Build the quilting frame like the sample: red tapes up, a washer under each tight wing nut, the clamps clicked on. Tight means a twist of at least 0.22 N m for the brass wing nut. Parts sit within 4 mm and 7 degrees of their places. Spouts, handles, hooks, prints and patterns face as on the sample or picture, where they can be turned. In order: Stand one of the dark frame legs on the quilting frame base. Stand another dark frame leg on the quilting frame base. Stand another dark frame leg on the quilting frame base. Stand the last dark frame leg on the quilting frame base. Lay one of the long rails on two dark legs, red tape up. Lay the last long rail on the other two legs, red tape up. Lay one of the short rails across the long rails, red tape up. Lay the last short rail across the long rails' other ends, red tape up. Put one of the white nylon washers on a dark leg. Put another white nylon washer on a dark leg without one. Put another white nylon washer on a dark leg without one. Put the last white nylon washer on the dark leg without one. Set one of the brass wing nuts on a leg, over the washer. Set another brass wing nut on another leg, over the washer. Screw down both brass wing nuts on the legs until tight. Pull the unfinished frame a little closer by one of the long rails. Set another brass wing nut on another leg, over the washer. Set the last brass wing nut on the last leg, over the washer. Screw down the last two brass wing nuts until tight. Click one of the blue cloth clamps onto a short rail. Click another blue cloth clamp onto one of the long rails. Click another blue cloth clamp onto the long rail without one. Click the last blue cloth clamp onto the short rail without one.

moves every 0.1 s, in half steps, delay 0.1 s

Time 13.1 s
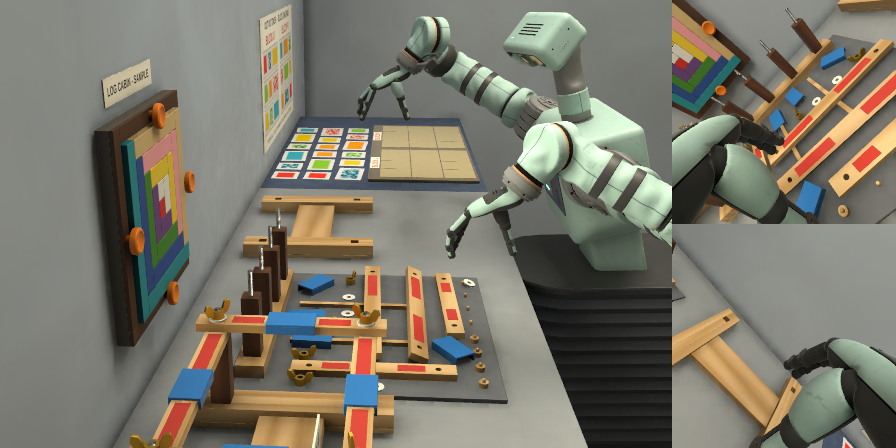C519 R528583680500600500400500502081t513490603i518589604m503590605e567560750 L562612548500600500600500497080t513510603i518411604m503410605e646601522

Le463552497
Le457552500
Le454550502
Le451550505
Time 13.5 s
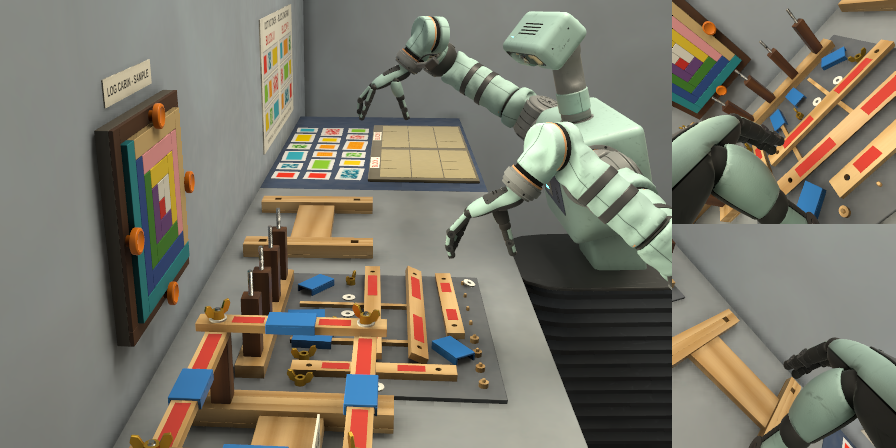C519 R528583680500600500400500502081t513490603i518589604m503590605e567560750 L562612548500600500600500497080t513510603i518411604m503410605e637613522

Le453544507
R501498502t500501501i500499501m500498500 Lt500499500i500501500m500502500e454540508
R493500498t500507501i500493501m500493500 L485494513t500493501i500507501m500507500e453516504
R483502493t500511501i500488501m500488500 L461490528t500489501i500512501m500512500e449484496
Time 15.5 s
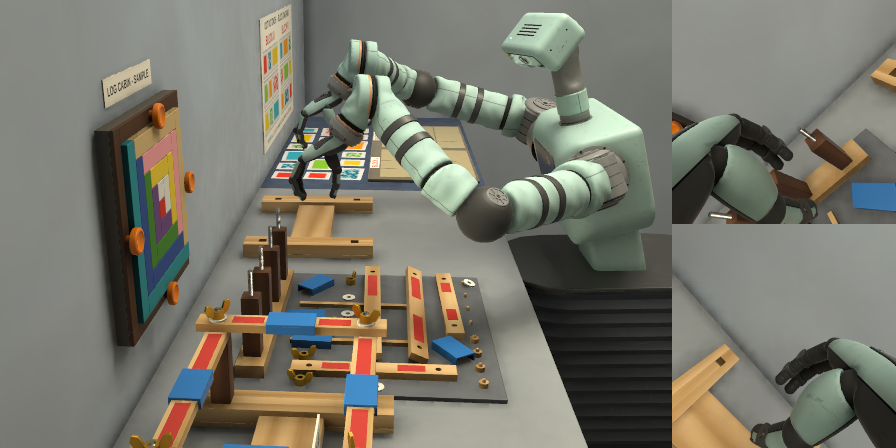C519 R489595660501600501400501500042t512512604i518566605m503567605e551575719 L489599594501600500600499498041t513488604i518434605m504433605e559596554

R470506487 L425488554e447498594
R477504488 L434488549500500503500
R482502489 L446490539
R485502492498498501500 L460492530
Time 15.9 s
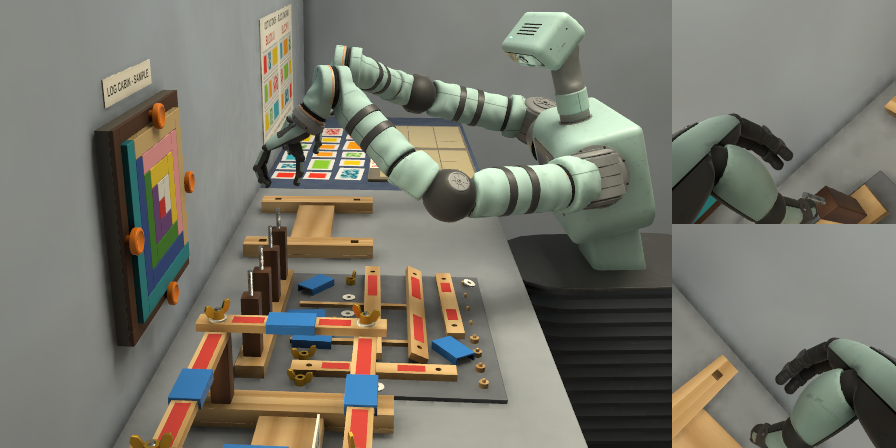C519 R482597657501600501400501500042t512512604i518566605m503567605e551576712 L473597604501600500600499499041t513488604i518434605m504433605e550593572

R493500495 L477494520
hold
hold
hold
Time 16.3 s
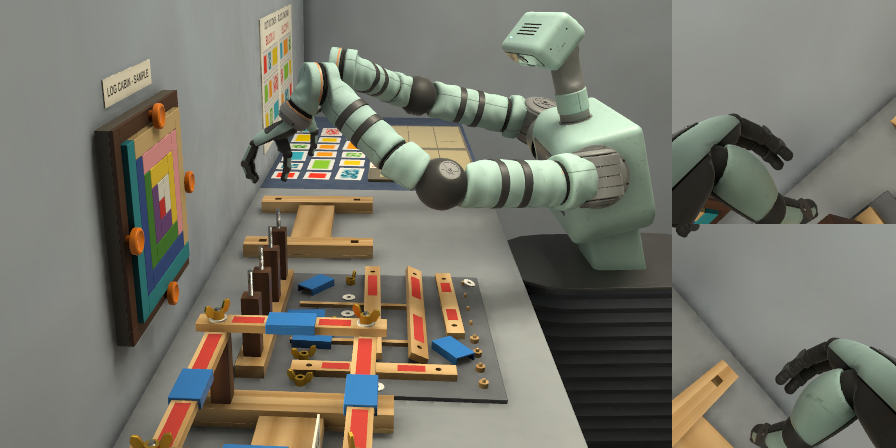C519 R481597656500600500400500499042t512512604i518566605m503567605e551576711 L470597607500600500600500498041t513488604i518434605m504434605e549591576

hold
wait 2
L505494503
hold
hold
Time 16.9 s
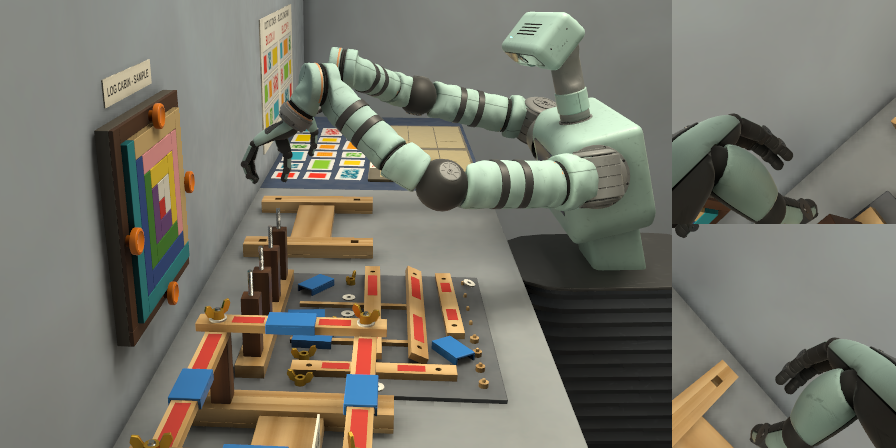C519 R481597656500600500400500499042t512512604i518566605m503567605e551576711 L470596607500600500600500498041t513488604i518434605m504434605e549591576

hold
B500504500
B499514499
B497526497
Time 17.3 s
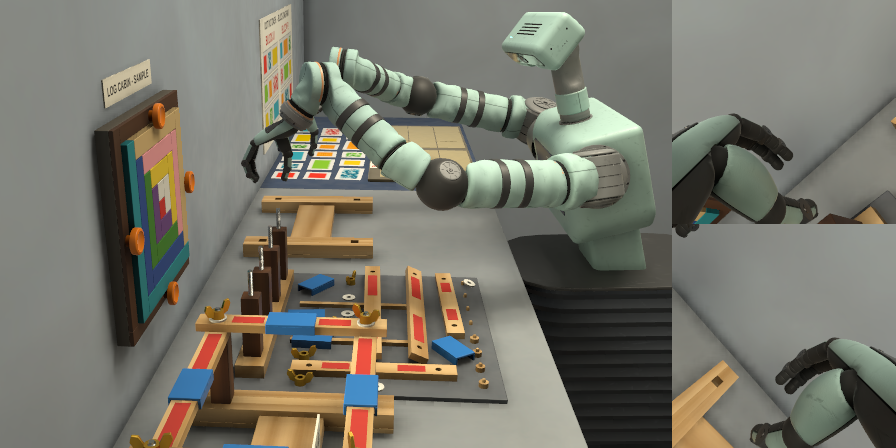C519 R481597655500600499400500499042t512512604i518566605m503567605e551576708 L470596606500600499600500498041t513488604i518434605m504434605e549591573

R504496489 B496538495
B496548495
B495555494
B495560494
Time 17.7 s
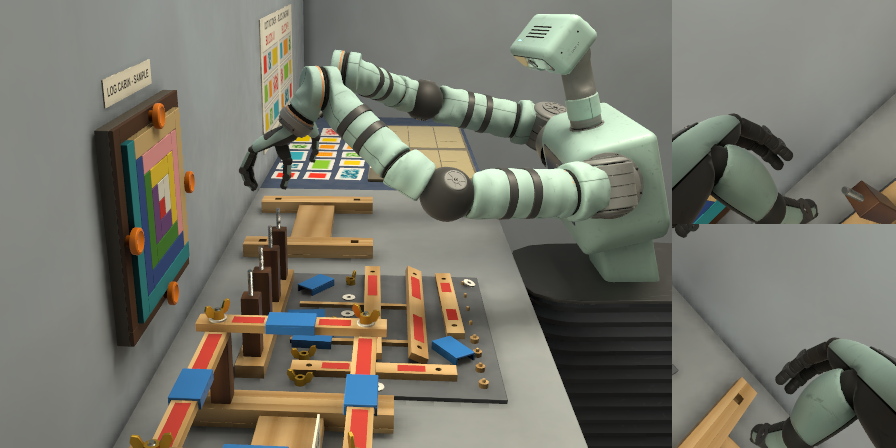C519 R482597636500600500400500500042t512512604i518566605m503567605e553576689 L471596587500600500600500497041t513488604i518434605m504434605e549591554

B495561494
B495560494
B495557494
B495552494
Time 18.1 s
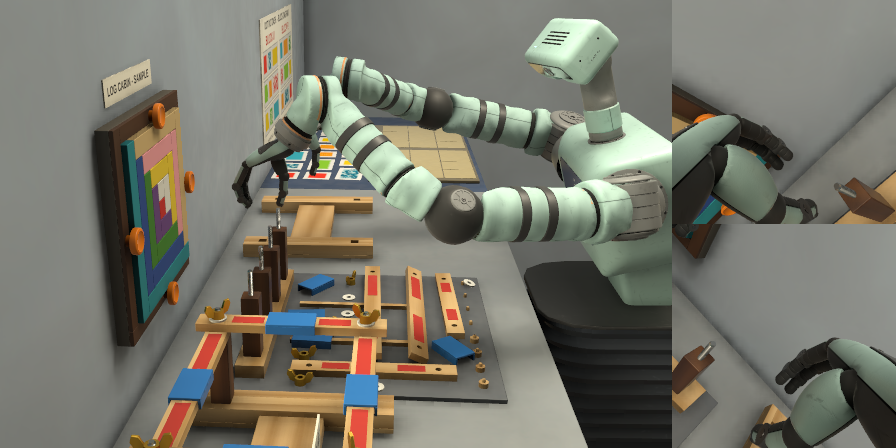C519 R483597612500600500400500503042t512512604i518566605m503567605e556576664 L471597563500600500600500495041t513488604i518434605m504434605e549591530

B496543495
B497533497
B498521498
B499509499
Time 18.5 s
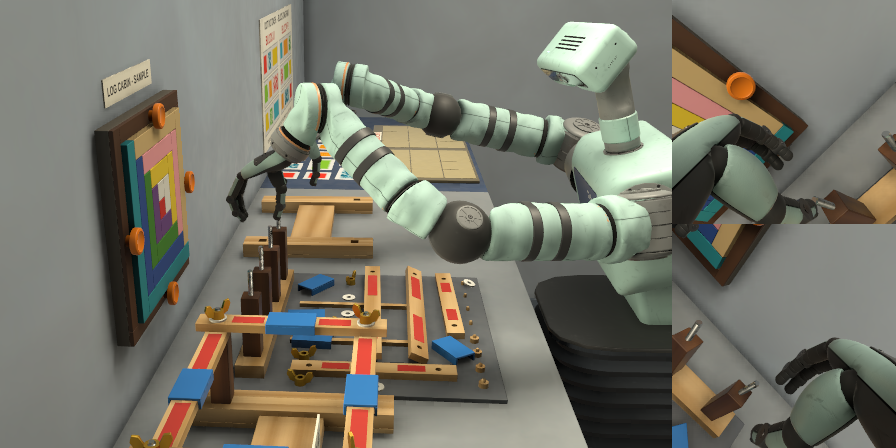C519 R484597598500600500400500504042t512512604i518566605m503567605e557576651 L471597550500600500600500494041t513488604i518434605m504434605e548591516

hold
hold
hold
hold
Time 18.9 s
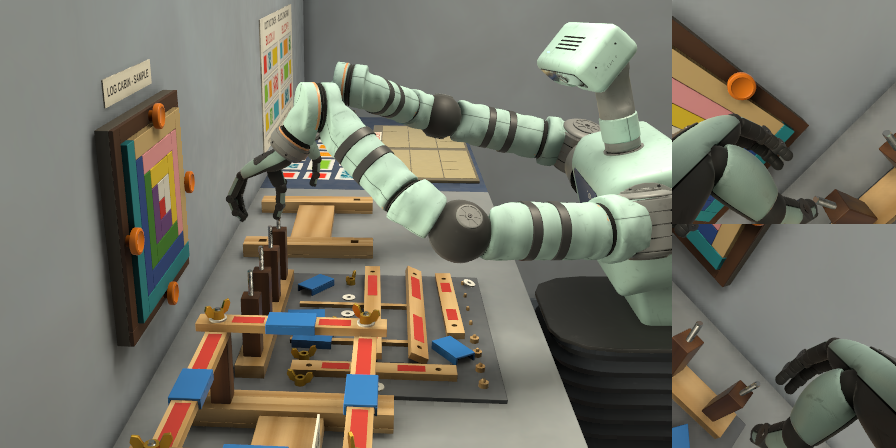C519 R484597600500600500400500504042t512512604i518566605m503567605e557576650 L471596551500600499600500494041t513488604i518434605m504434605e548591515

hold
hold
hold
hold
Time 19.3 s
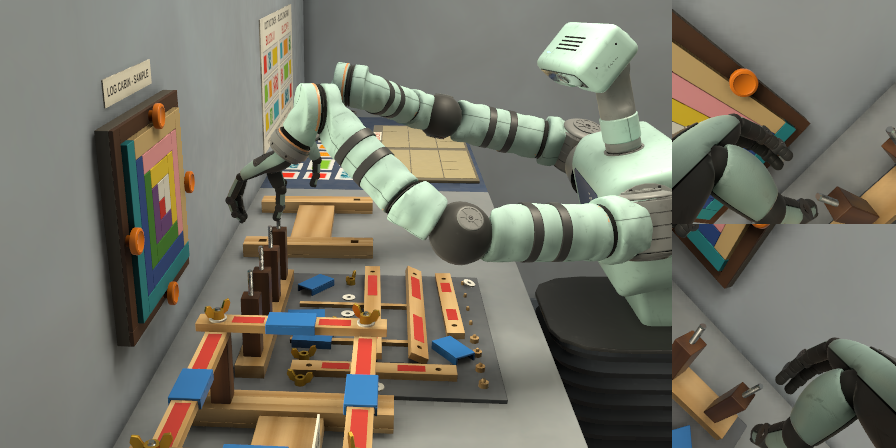C519 R484597599500600500400500504042t512512604i518566605m503567605e557576650 L471597550500600500600500494041t513488604i518434605m504434605e548591515

hold
R484516500500502500500 L505520496
R466536498500504500500 L503544492
R459554496500504500500 L501558492
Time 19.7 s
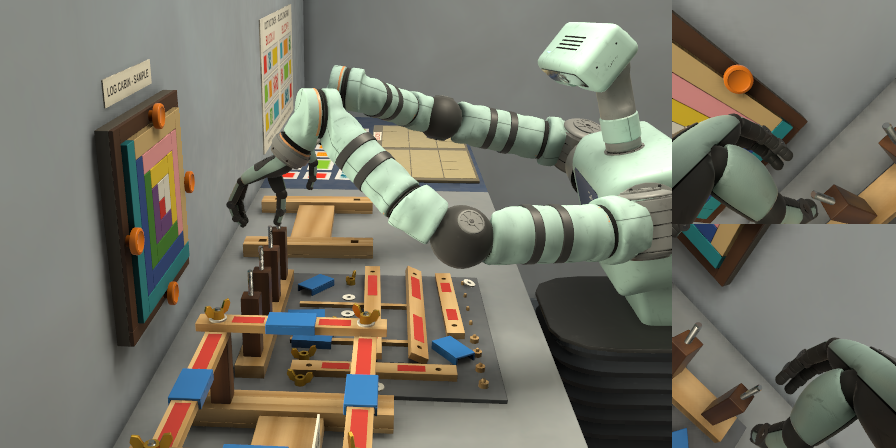C519 R480601599501600500400501505042t512512604i518566605m503567605e556578646 L471602549500600500600500494041t513488604i518434605m504434605e549595513

R463562497500504503500 L500562494
R482556500500504503500 L504554499
R497544503 L506538500
R504522505 L505518503
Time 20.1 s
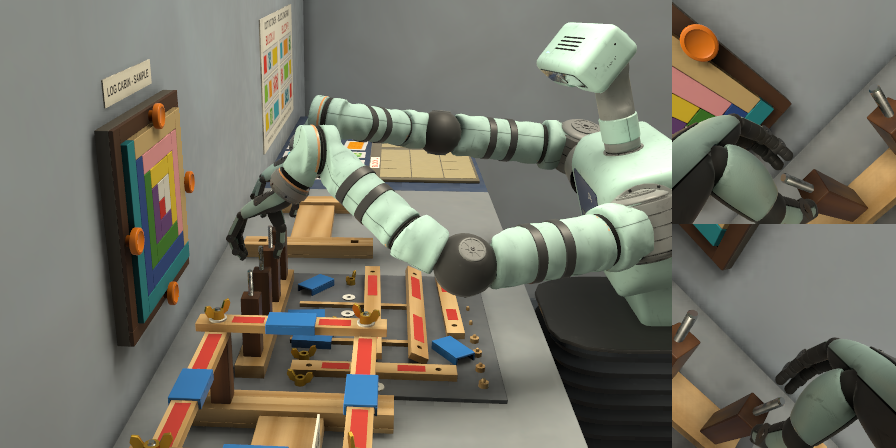C519 R474614598500600500400500508042t512512604i518566605m503567605e556584642 L471614548500600500600500494041t513488604i518434605m504434605e550603510

R505504503 L504502502
hold
hold
hold
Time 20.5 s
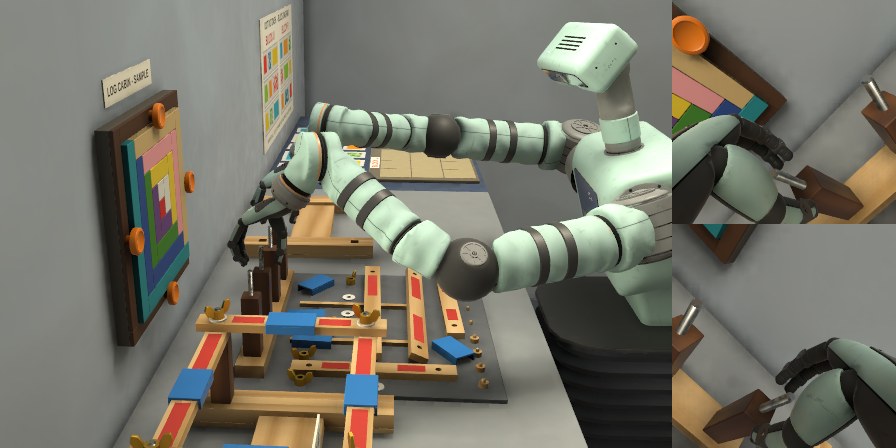C519 R474615598500600500400500508042t512512604i518566605m503567605e556585642 L471615548500600500600500494041t513488604i518434605m504434605e550603510

hold
R507496502
hold
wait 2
R505516503500502500500 L504514502
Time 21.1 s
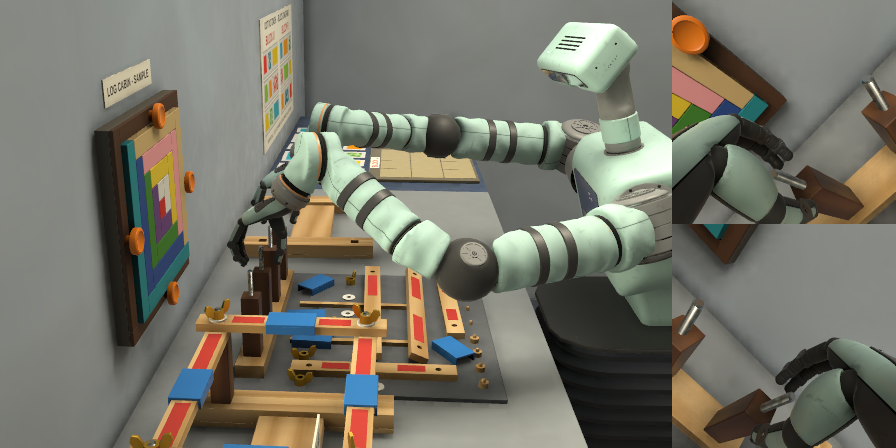C519 R474615598500600500400500508042t512512604i518566605m503567605e556585643 L471615548500600500600500494041t513488604i518434605m504434605e550603510

R505534503 L504532502
R504540502500502500500 L503540500
R504540502 L503538500
R504532502 L504530502
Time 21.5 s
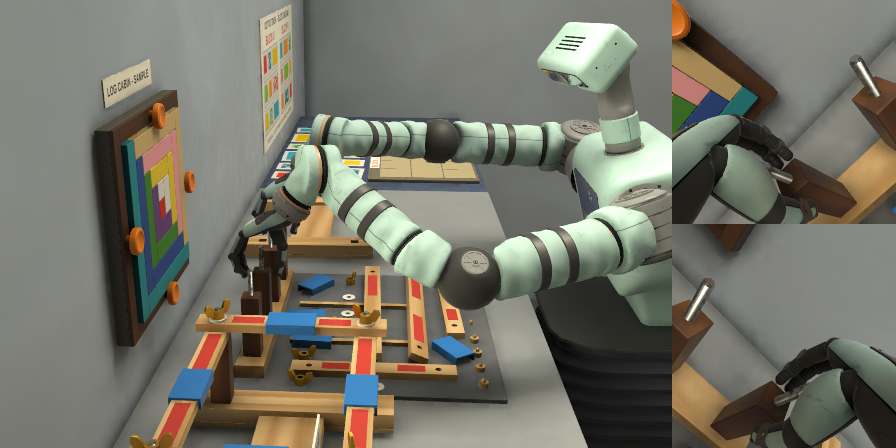C519 R474623598500600500400500509042t512512604i518566605m503567605e555590644 L471623548500600500600500494041t513488604i518434605m504434605e552608508

R504522502 L504522502
R506510500 L504508502
L504500502
hold
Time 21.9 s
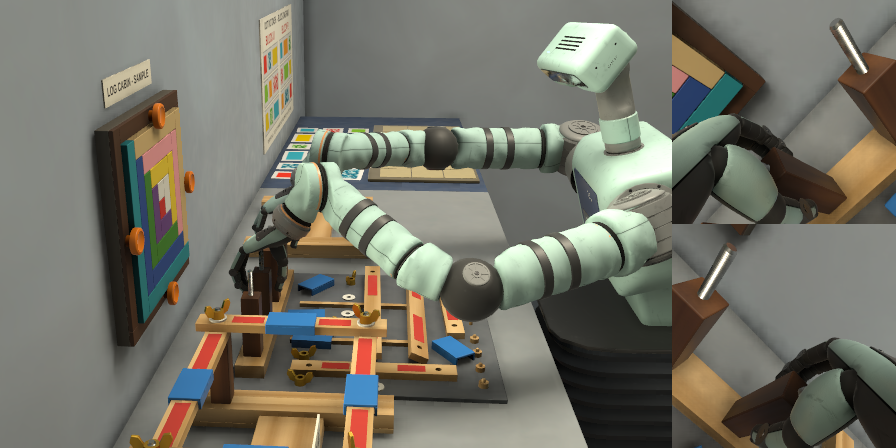C519 R474627598500600500400500509042t512512604i518566605m503567605e555592644 L471627548500600500600500494041t513488604i518434605m504434605e552610508

hold
Rt500503500i500498500m500497500 Lt500497500i500503500m500503500
Rt500509500i500492500m500492500 Lt500492500i500508500m500508500
Rt500503500i500496500m500496500 Lt500497500i500504500m500503500
Rt501508499i500496500 Lt500492499i500505499m500502499
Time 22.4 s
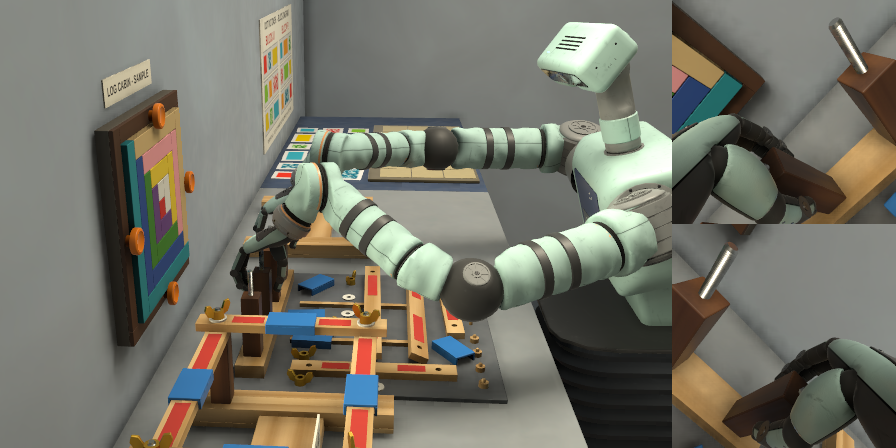C519 R474627598500600500400500509031t512517604i518561605m503561605e555592644 L471627548500600500600500494031t513483604i518439605m504439605e552610508

Rt500501500m500498500 Lt500499500i500502500m500502500
Rt500503500i500496500m500495500 Lt500497500i500505500m500505500
Rt500503500i500496500 Lt500497500
Ri500496500m500495500 Lm500505500
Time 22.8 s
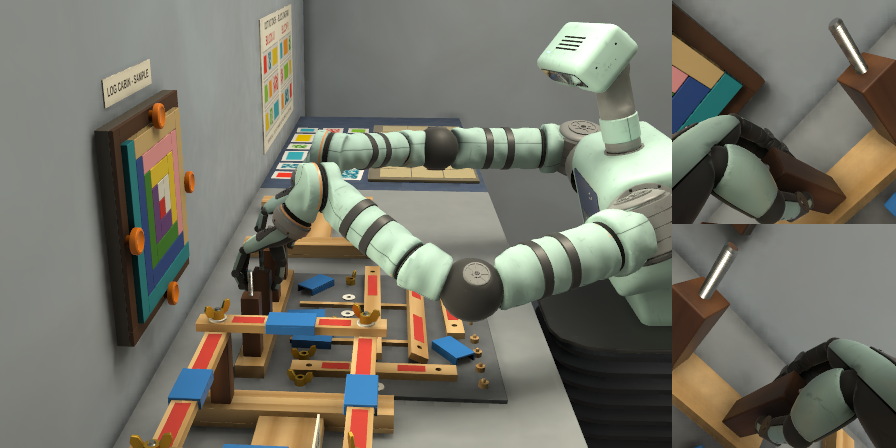C519 R474627598500600500400500509026t513519604i518558605m503558605e555592644 L471627548500600500600500494026t513481604i518442605m504442605e552610508

Ri500499500m500499500 Lt500495499i500504499m500501499
Rt501513497i500493498m500496498 Lt501485496i500510497m500504498
Rt502523493i500487496m500493497 Lt502475492i499516495m500507497
Rt503526491i499485495m500491497 Lt503474491i499516494
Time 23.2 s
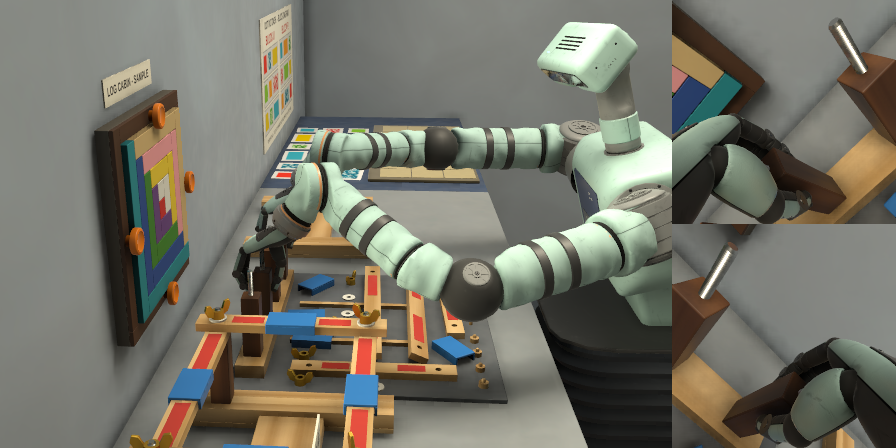C519 R474627598500600500400500509023t513521604i518557605m503557605e555592644 L471627548500600500600500494023t513479604i518444605m504443605e552610508

R505494503t502526491i499484495m500490497 L503492503i499517494m500508497
R505482503 L503474503m500509497
R504466505 L504452502
R508452512i500484495 L504426499500498500500
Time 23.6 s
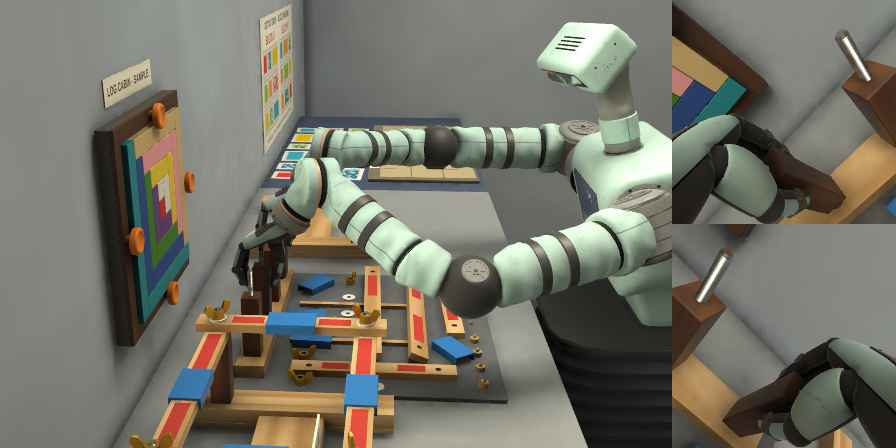C519 R474624598500600500400500509022t513522604i517557605m503557605e555590644 L471622548500600500600500494022t513478604i518444605m503443604e551608508

R511446522 L503408500
R514456546e500480540 L503400503
R519472568500498500500 L505400506
R522482577 L510402518
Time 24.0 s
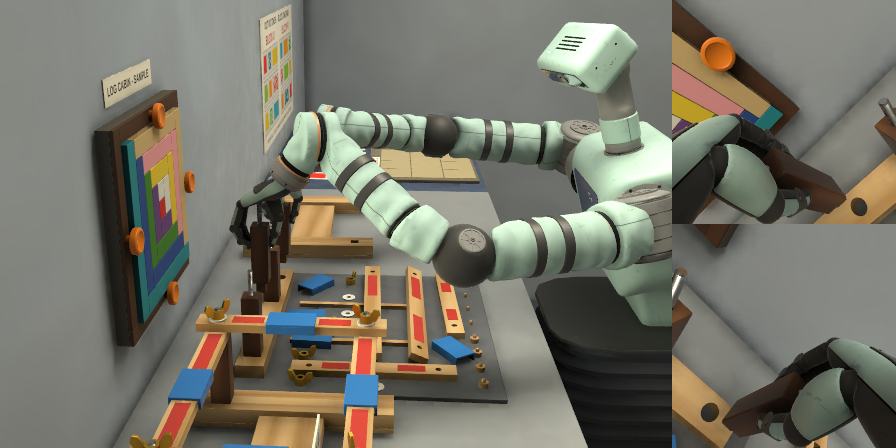C519 R477615607500600500400500509022t513522604i518556605m503557605e555586655 L471602548500600500600500494022t513478604i518444605m503443605e549595513

R522488577499498498500t502524491i500485495m501491497 L516406531500498500500
R522490577 L526424551
R522492577502498499500 L532442570
R522492577502498499500t501523492 L537466582
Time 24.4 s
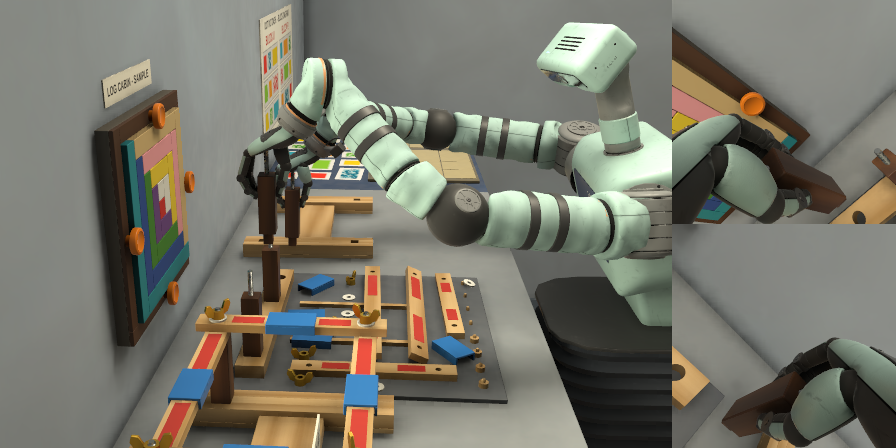C519 R481614624500600500400500507022t513522604i518556605m503557605e558588672 L475585559500600500600500495022t513478604i518444605m503443605e548584522

R520492575499498498500i499486496 L542490588
R520494575499498498500 L541512586500498500500
R520492572500498500500 L537530579
R519492571502498499500t502522493 L530556562t502475490
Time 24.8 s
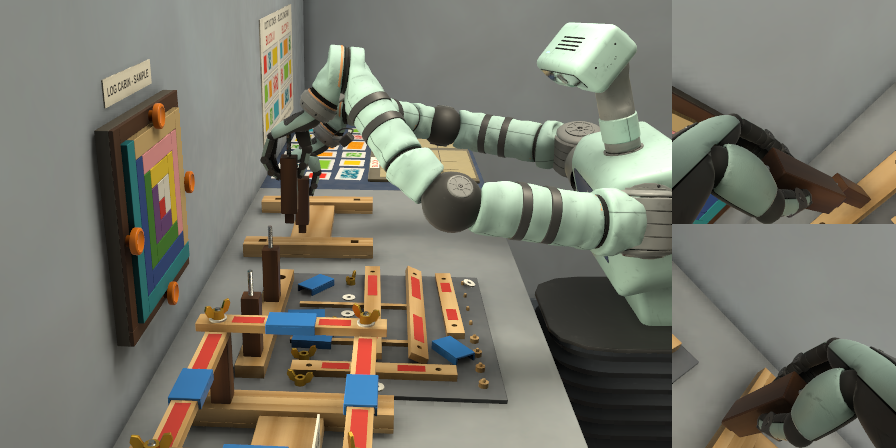C519 R485613641500600500400500505022t512522604i518557605m503557605e564589686 L483588578500600500600500496022t513478604i518444605m503443605e547585530

R519492568502498499500 L522574544
R517492559t502521493i499487496m500492497 L514578522502500499500
R515492551t502520493i499488496 L508574506
R513492542500498500500 L504560499
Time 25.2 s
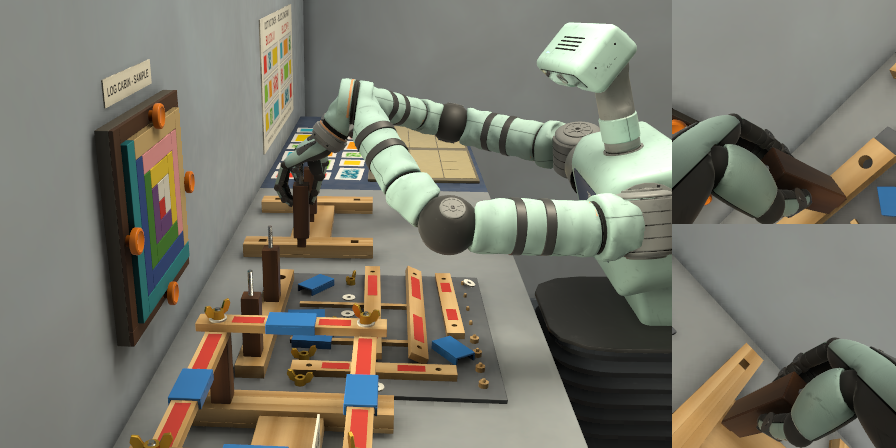C519 R488612655500600500400500504023t512522604i518556605m503557605e570589695 L486605585500600500600500496022t513478604i518444605m503443605e546596529

R511494531t502520494 L503542497
R507494515 L503522497
Rt502523492i499486495m501491496
Rm501491497
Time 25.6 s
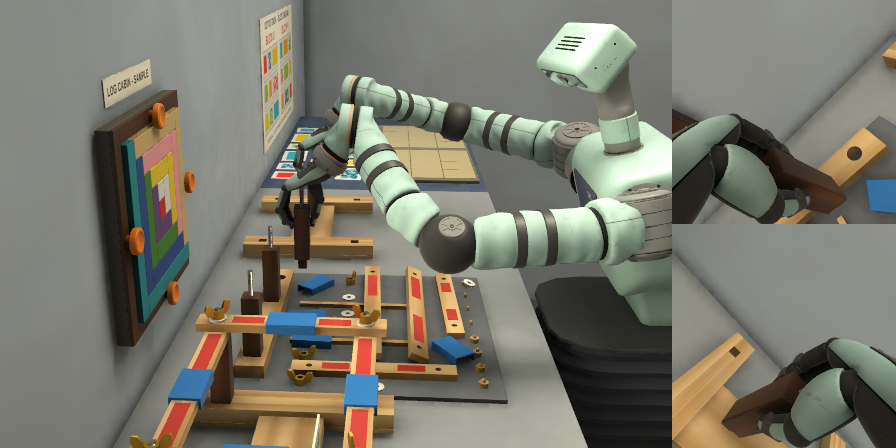C519 R489612660500600500400500504022t512521604i518556605m504557605e572589698 L486612585500600500600500496022t513478604i518444605m503443605e546601527

Rt503524492
R502496499t503525491i499485495m500491497
Rt503526491
Lt501475491m501508497
L505494496
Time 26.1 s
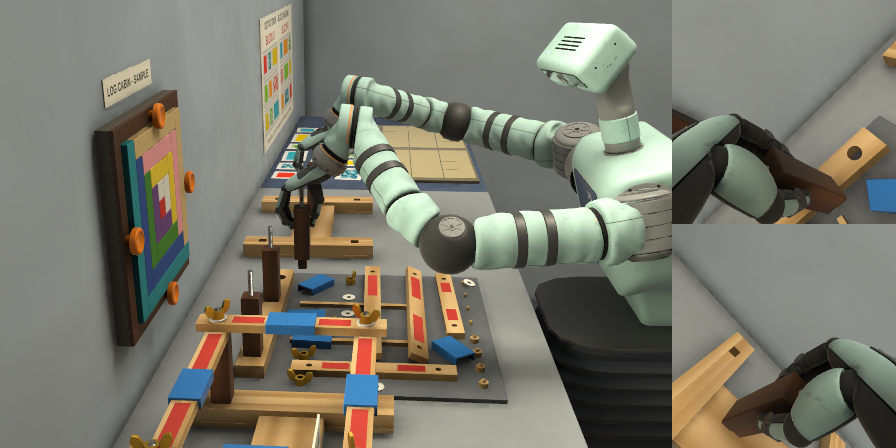C519 R489612660501600500400501504022t513522604i517556605m503557605e572589698 L486612585501600500600499496022t513478604i518444605m503443605e546601528

Rt503525491
L503496497
Rt502524492i500486496
hold
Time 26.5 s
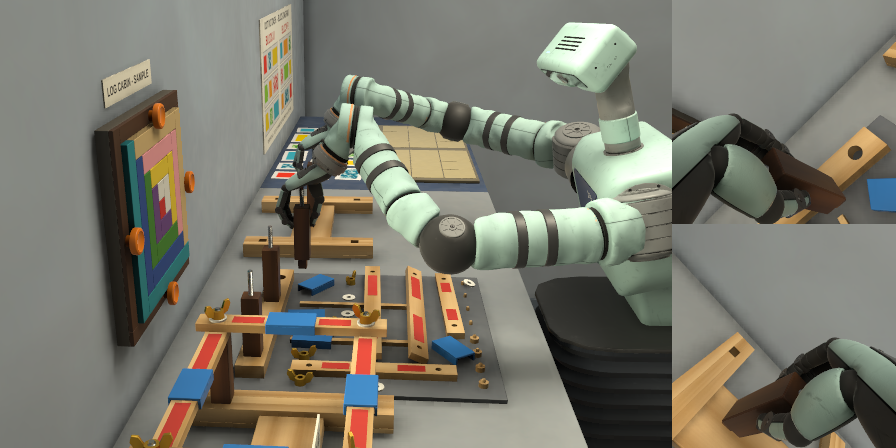C519 R489612660501600500400501504022t513522604i517556605m503557605e572589698 L486612585501600500600499496022t512478604i518444605m504443605e546601527

Rt502523492m500492497 B501497500
B502488500
Rt501522493i500486496 B504476500
R504500510t501521493i500487496m501492497 B506464501
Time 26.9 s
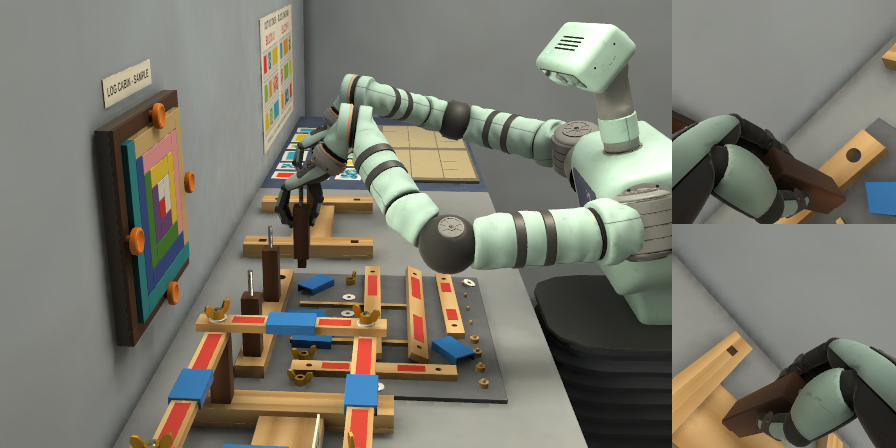C519 R489611663500600501400500504022t513522604i517557605m503557605e572589703 L486612588501600501600499496022t512478604i518444605m504443605e546601533

B508453501
Rt501520493 B509446500
Ri500488496 B510442500
Lt504475491m500508498 B510440500
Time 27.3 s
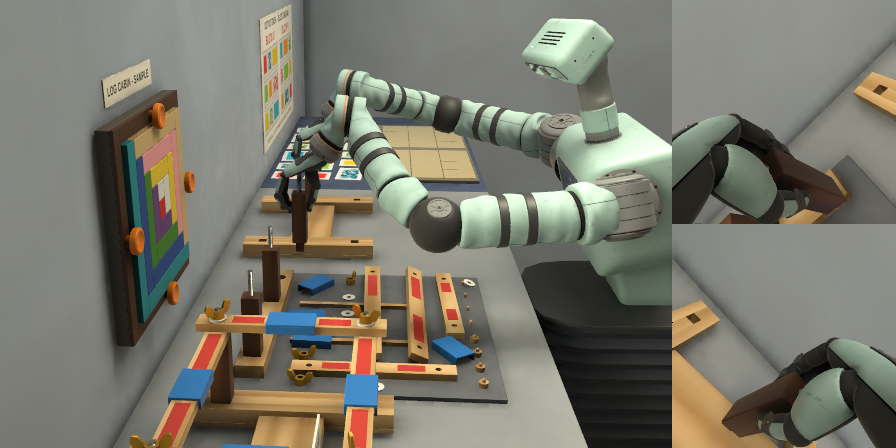C519 R486612688501600500400501503023t513521604i518556605m504557605e569589727 L483612613501600500600499496022t512478604i518444605m504443605e544601556

B510441500
Rt502523492i499486496 B509445501
Rt502524491i499486495 B508452501
Rt502525491i499485495m500491496 B506461500
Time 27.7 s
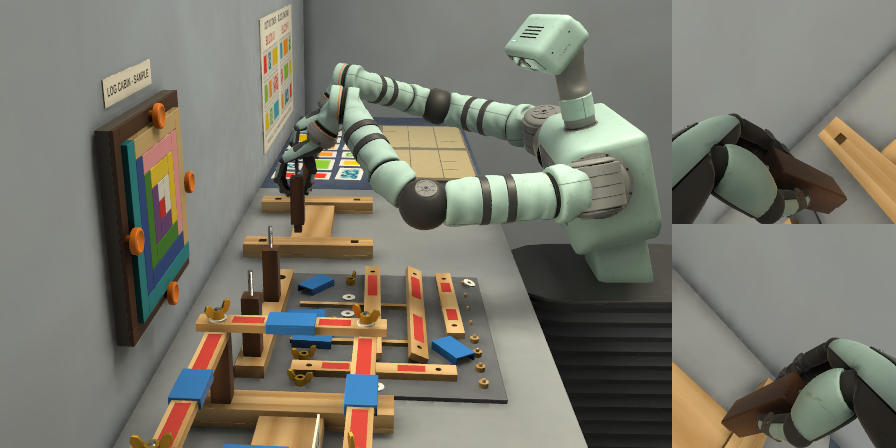C519 R484612714501600500400501503022t513522604i517556605m504557605e567589751 L481612638501600500600499497022t513478604i518444605m504443605e542601580

Lt502476492i499516495 B504472500
B503485500
Lt502477492m500507497
Lt502478493i500515495
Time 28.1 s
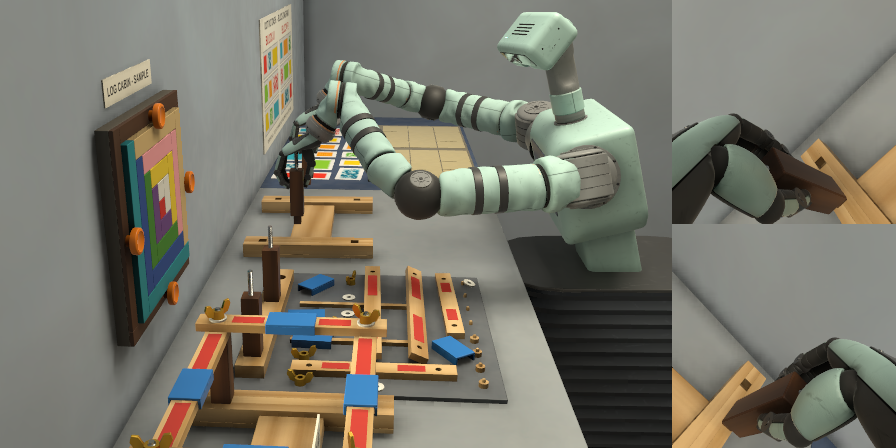C519 R483612721501600500400501503022t513522604i517556605m503557605e566589759 L480611646501600500600499497022t513478604i517444605m503443605e541601588

Lm500507498
Lt502479493m500506498
hold
hold
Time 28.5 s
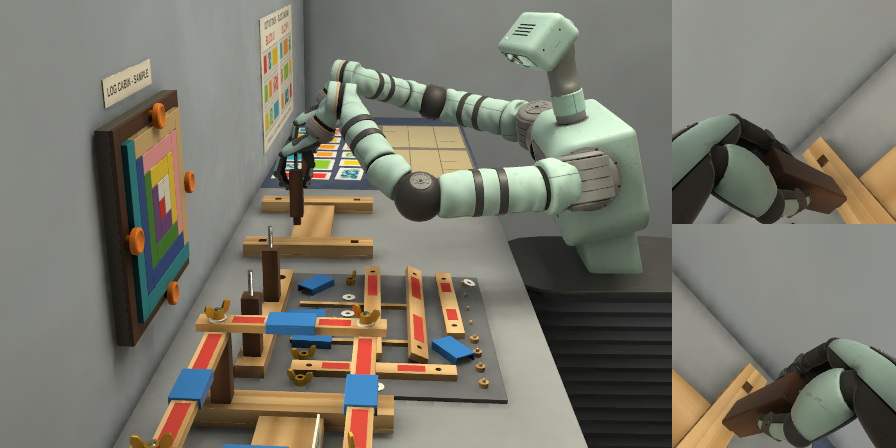C519 R483612721500600500400500503022t513522604i517556605m503557605e566589759 L480611646501600500600499497022t513479604i518444605m503443605e541601588

hold
hold
hold
hold
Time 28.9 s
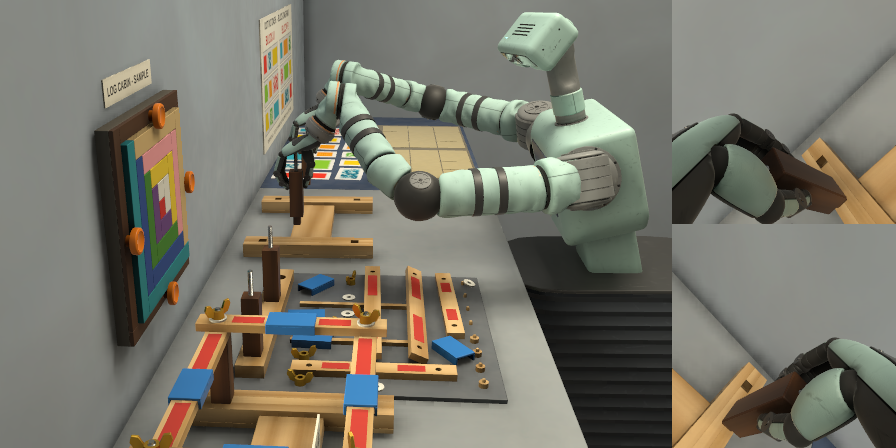C519 R483612720501600500400501503022t513522604i517556605m503557605e566589759 L480612645501600500600499497022t513479604i518444605m503443605e541601588

R503468500 L504468499
R503438500 L504438499
R503414497 L503414497500498500500
R505402496 L503400497
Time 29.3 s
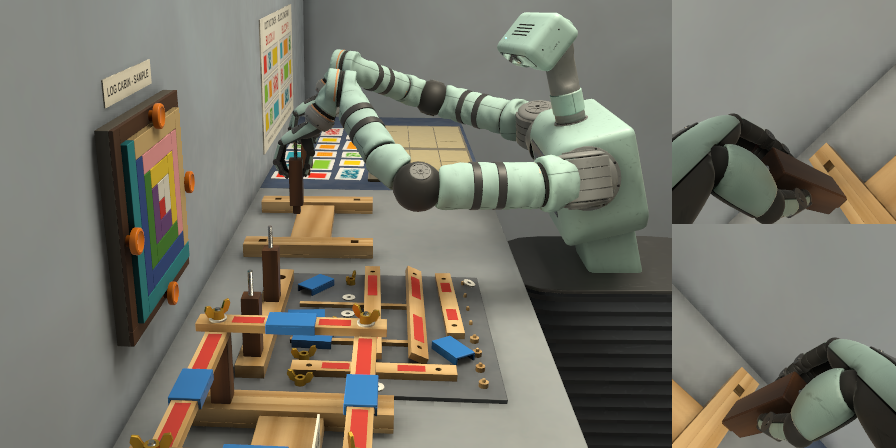C519 R483601721501600500400501503022t513522604i517556605m503557605e565584757 L480600645501600500600499497022t513479604i518444605m503443605e540593591

R500396497 L499396498498498501500
R489398499 L489398499
R466410498500498500500 L467410502500498500500
R448430498 L447432503
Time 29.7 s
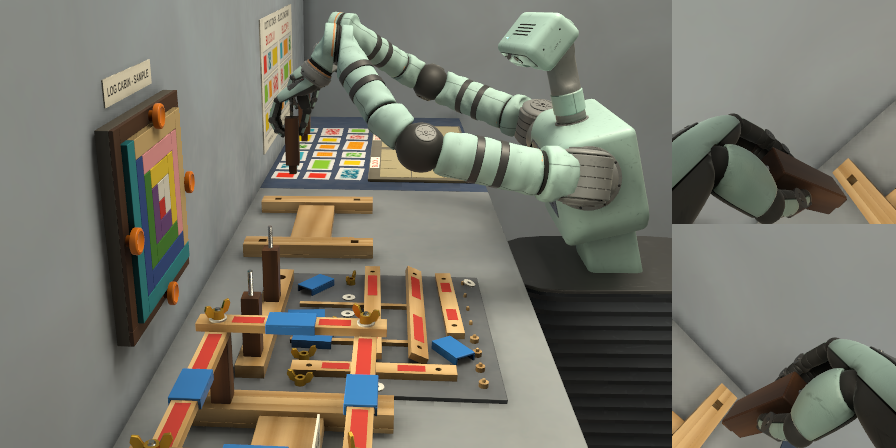C519 R479579721501600499400501502022t513522604i517556605m503557605e561572746 L476579646502600500600498499022t513479604i518444605m503443605e543575601

R441480499 L440482504500498503500
R441524499 L446522502
R459530499 L469524498498498504500e539466575
R486514499503500503500 L495506494e519484537
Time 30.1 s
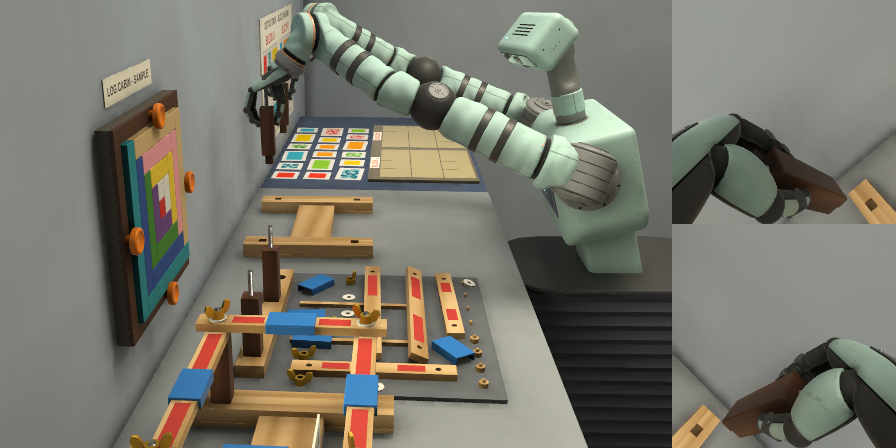C519 R466580721502600499400502502022t513522604i517556605m503557605e555568729 L464579647502600500600498500022t513479604i518444605m503443605e551563620

hold
hold
hold
hold
